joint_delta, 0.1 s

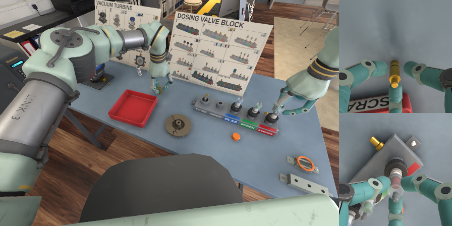R joints 112 82 -101 117 -121 118 13, 367 -431 112, 1 3 -100, -96 28 0, 15, tips 0 -16 145, 13 8 145, -13 8 145. L joints 98 -1 -111 53 -99 93 -75, 604 -16 37, 0 0 -100, -13 -99 0, 25, tips 0 20 146, 18 -10 146, -18 -10 147. Torso joints 301. Base. Head -6 52. Camera 100 -11 488, 61 -6 -79, -10 -99 0

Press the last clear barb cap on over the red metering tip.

R499500500500500498501486t500507497i490495496m510494495 L500500500500500500500501t500500500i500500501m500500500 B500500500 E501500
